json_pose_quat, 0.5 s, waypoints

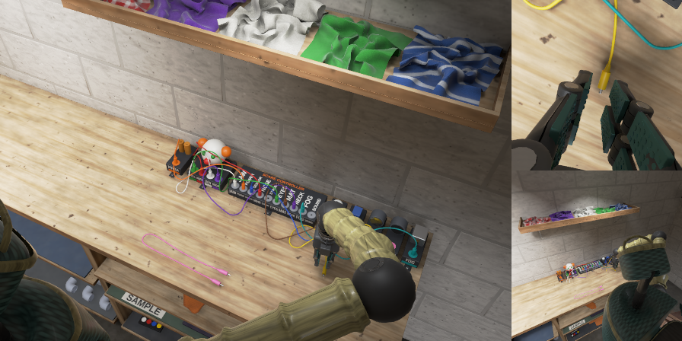R 709 -484 927, 1 0 -100, 7 -100 0, 22. Camera -117 -545 2249, 63 22 -75, 33 -95 0
{"arm": {"position": [0.709, -0.484, 0.927], "rotation": [0.001, -0.999, -0.036, -0.005], "gripper": 0.022}}

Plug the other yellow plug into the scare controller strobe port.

{"arm": {"position": [0.732, -0.492, 0.866], "rotation": [-0.001, -0.999, -0.047, -0.009]}}
